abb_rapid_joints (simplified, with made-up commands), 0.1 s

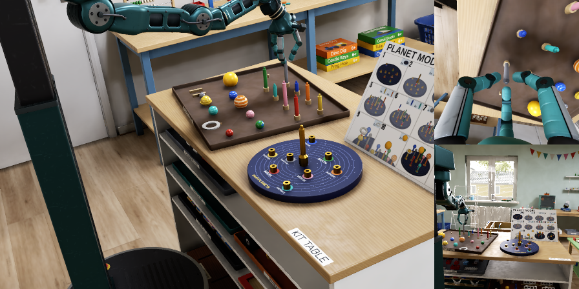R joints -18 66 35 -18 -65 -151, 711 177 116, 0 0 -100, -99 14 0, 25, tips 0 -21 152, 18 11 152, -18 10 153. Torso joints 602. Base. Camera -9 -1519 755, 22 86 -46, 94 -31 -12
MoveAbsJ [-18.3,66.2,34.7,-18.2,-64.8,-151.1], v10, fine, tool0;
g_MoveTo 25.2;
Set_thumb [0.0,-20.9,152.4];
Set_index [18.4,10.6,152.3];
Set_middle [-17.7,10.2,152.6];
Set_torso [602.3];
Set_base [0.0,0.0,0.0];

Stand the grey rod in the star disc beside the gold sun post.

MoveAbsJ [-18.4,66.5,30.6,-19.0,-61.4,-149.6], v200, fine, tool0;
g_MoveTo 25.3;
Set_thumb [0.0,-20.2,152.5];
Set_index [18.3,11.0,152.3];
Set_middle [-18.0,10.5,152.7];
Set_base [-0.1,0.0,0.0];
